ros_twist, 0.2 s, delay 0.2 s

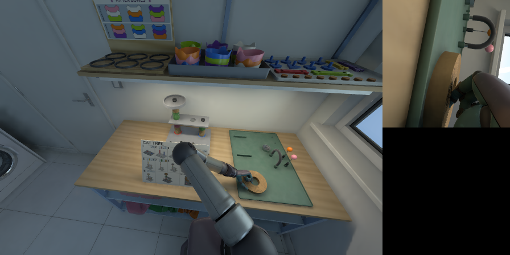R 406 -170 29, -57 -59 -57, 70 -71 5, 22, tips 15 20 124, 14 71 125, 7 43 69, -10 40 61, -21 40 55. Base. Camera 25 164 864, 72 8 -69, 11 -99 0

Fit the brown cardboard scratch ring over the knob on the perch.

twist: {linear: {x: 0.000, y: -0.001, z: 0.023}, angular: {x: 0.00, y: 0.00, z: 0.00}}
gripper: {position: 0.008}
thumb: {thumb_x: -0.003, thumb_y: -0.038, thumb_z: 0.012}
index: {index_x: -0.004, index_y: 0.036, index_z: 0.014}
middle: {middle_x: 0.000, middle_y: 0.000, middle_z: -0.010}
ring: {ring_x: 0.000, ring_y: 0.005, ring_z: -0.006}
little: {little_x: -0.002, little_y: 0.004, little_z: -0.006}
cmd_vel: {linear: {x: 0.000, y: 0.000}, angular: {z: 0.00}}
